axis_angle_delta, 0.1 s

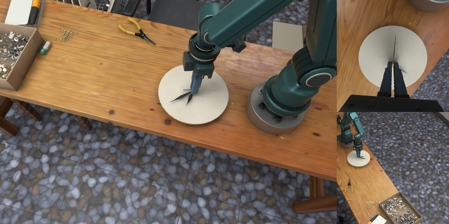R 228 11 762, 0 0 -100, -36 93 0, 5. Camera 229 371 1293, 8 -45 -89, -97 -25 4

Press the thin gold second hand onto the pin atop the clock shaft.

position: 0.1 0.0 -0.3; gripper: 0.3
